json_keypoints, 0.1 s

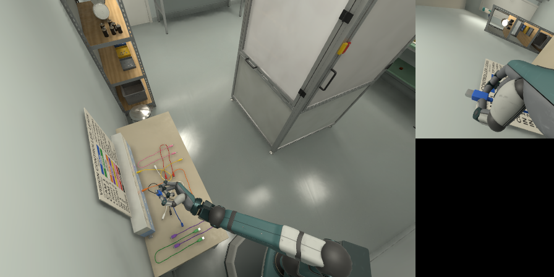R 663 -20 592, 80 50 32, 58 -79 -20, 4, tips 17 33 107, 18 59 109, 7 45 62. Base. Camera 432 115 1283, 17 -51 -84, -95 -32 1
{"arm": {"points": [566.6, -80.0, 553.7, 655.7, -9.9, 594.8, 669.8, -29.3, 590.0], "thumb": [17.5, 32.6, 107.0], "index": [18.3, 58.9, 108.6], "middle": [6.5, 45.2, 62.5]}, "base": [0.0, 0.0, 0.000]}

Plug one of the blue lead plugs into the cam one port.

{"arm": {"points": [566.4, -79.9, 553.2, 656.8, -11.6, 593.9, 668.4, -27.4, 590.0], "thumb": [17.5, 45.6, 100.0], "index": [21.3, 45.0, 100.6], "middle": [6.6, 45.2, 62.4]}}
